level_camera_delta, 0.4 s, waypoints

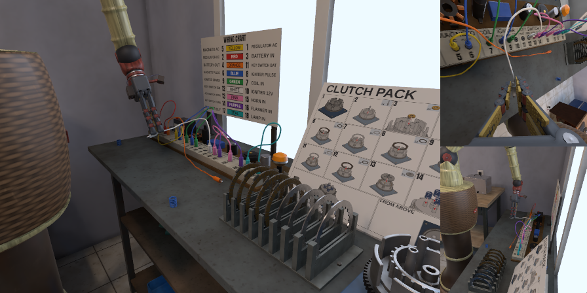R -224 223 880, 34 87 -37, 35 -48 -80, 11. Camera 330, -1 31 95, 100 3 0

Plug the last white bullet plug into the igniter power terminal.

R535486483493460438489
